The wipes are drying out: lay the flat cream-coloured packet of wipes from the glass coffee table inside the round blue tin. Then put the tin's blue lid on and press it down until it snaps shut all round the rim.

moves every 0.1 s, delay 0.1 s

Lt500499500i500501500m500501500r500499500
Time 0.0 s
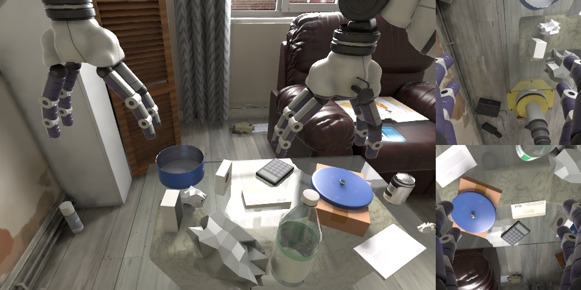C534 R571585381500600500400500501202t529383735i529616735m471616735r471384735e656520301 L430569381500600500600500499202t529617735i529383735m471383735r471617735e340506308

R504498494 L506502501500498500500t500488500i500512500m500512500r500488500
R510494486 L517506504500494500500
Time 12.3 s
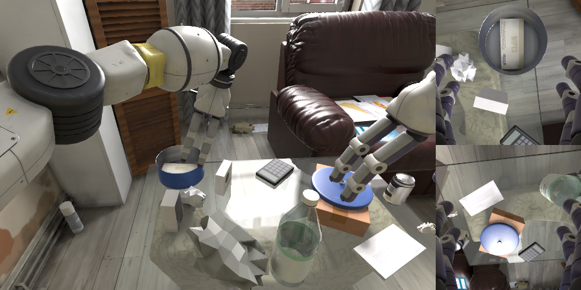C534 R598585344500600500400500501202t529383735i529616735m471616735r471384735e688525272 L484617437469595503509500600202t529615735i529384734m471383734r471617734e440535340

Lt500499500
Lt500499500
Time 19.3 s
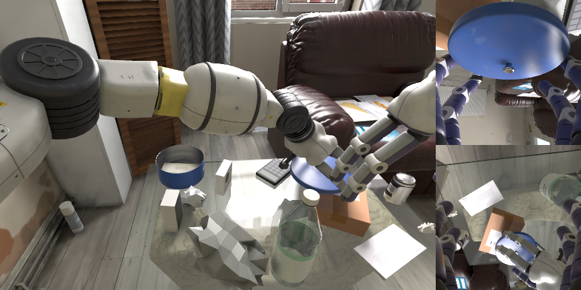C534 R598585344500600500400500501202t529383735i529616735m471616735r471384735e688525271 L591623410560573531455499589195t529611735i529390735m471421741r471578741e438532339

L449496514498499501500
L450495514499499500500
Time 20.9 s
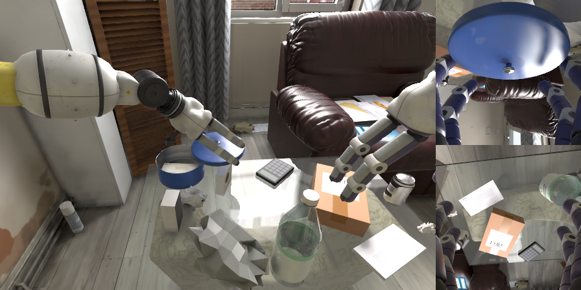C534 R598586344500600500400500501202t529383735i529616735m471616735r471384735e688525272 L499614435558572538445500584195t529611735i529390735m471421741r471578741e359531331

L448502514500498500500
L450509514500498500500
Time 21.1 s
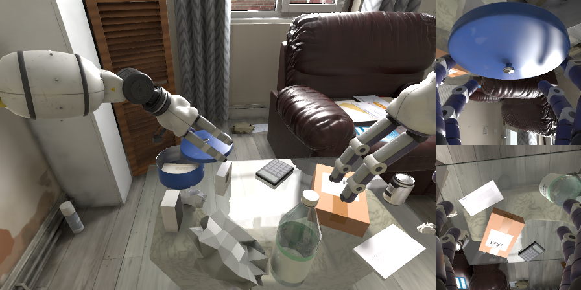C534 R598586344500600500400500501202t529383735i529616735m471616735r471384735e688525271 L487614438558572539444500583195t529611735i529390735m471421741r471578741e352533328

L452515514500497500500
L458522512500497500500
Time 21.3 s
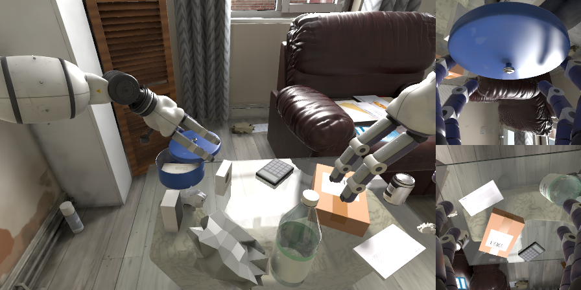C534 R598586344500600500400500501202t529383735i529616735m471616735r471384735e688525272 L479616441557572539443500582195t529611735i529390735m471421741r471578741e349535327

L464527509e484513493
L475523506500498500500e489510495
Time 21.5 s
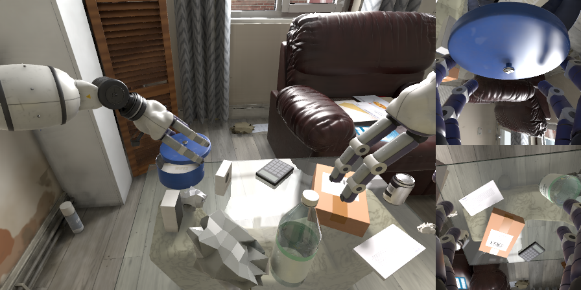C534 R598586344500600500400500501202t529383735i529616735m471616735r471384735e688525271 L469623443557572540442500582195t529611735i529390735m471421741r471578741e342541324

L485516504e492508496
L493509502e498502499
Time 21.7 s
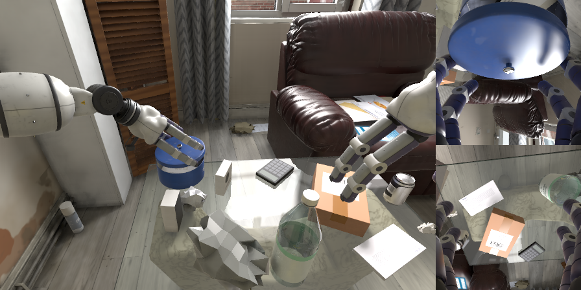C534 R598585344500600500400500501202t529383735i529616735m471616735r471384735e688525271 L465626444557571541441501581195t529611735i529390735m471421741r471578741e341542324

hold
hold
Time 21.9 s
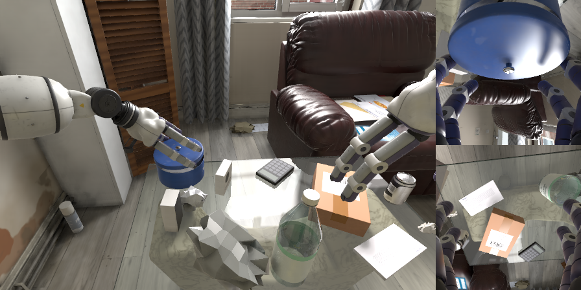C534 R598585344500600500400500501202t529383735i529616735m471616735r471384735e688525271 L464627444557571541441501581195t529611735i529390735m471421741r471578741e340543323

hold
L500506499500499501500
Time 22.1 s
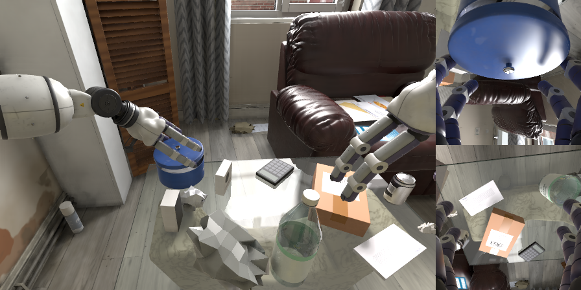C534 R598585344500600500400500501202t529383735i529616735m471616735r471384735e688525271 L464627444556572541441500581195t529611735i529390735m471421741r471578741e340542323

L499511498
L499514498t500481504i500531506
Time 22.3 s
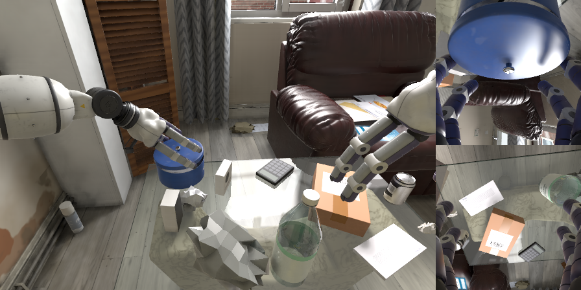C534 R598585344500600500400500501202t529383735i529616735m471616735r471384735e688525272 L464628444556572542440500580195t529611735i529390735m471421741r471578741e341542323

L500514500
L502509501
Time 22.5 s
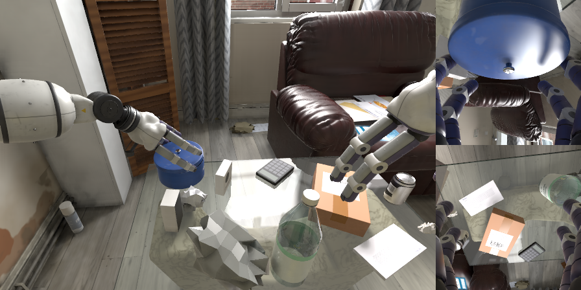C534 R598585344500600500400500501202t529383735i529616735m471616735r471384735e688525271 L464632444555572542440500580195t529611735i529390735m471421741r471578741e341543323

L503505502
L503504502500500502500
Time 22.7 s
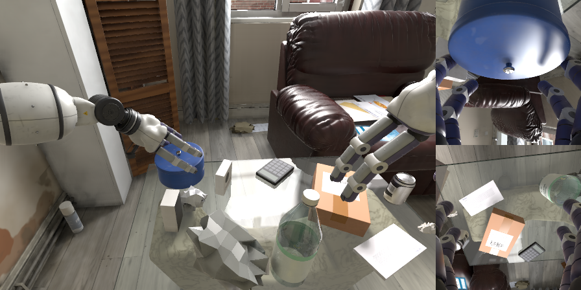C534 R598585344500600500400500501202t529383735i529616735m471616735r471384735e688525271 L465633444556572542440500580195t529611735i529390735m471421741r471578741e341544324

L502506501498500503500
L501507501498500503500
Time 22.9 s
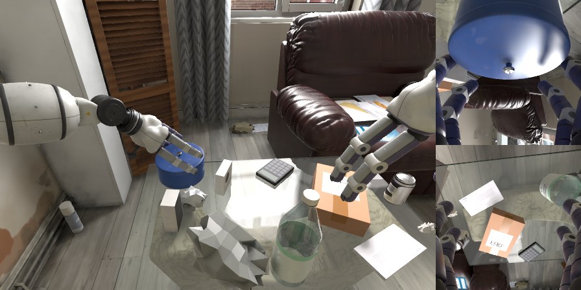C534 R598585344500600500400500501202t529383735i529616735m471616735r471384735e688525271 L465635445555573541440499580195t529611735i529390735m471421741r471578741e342544325

L500508501498500503500
L500508500
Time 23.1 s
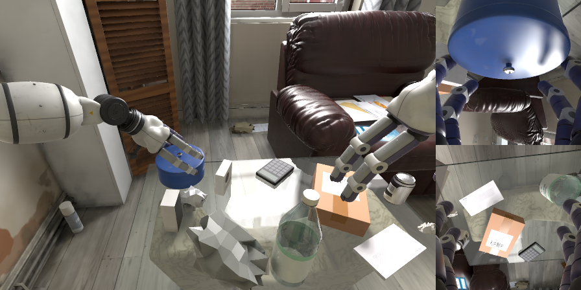C534 R598585344500600500400500501202t529383735i529616735m471616735r471384735e688525272 L465636445553575540440500580195t529611735i529390735m471421741r471578741e345544326

L500510499
hold
